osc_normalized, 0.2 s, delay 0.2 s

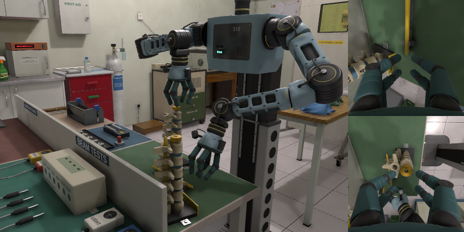R 396 3 262, 0 0 -100, -100 -3 0, 39, tips 19 -28 131, 19 27 131, -19 27 131, -19 -27 131. L 471 193 66, 50 1 -87, -87 -4 -50, 19, tips 19 18 131, 19 -17 131, -19 -17 131, -19 17 131. Base. Camera 1064 781 484, -61 -74 -26, -77 64 0

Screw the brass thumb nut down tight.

[-0.027, -0.016, -0.059, 0.000, -0.003, 0.390, 0.30, 0.000, 0.000, 0.000, 0.000, 0.000, 0.000, 0.000, 0.000, 0.000, 0.000, 0.000, 0.000, -0.001, 0.002, -0.006, 0.000, 0.000, 0.000, 0.66, 0.000, 0.000, 0.000, 0.000, 0.000, 0.000, 0.000, 0.000, 0.000, 0.000, 0.000, 0.000, 0.000, 0.000, 0.000]
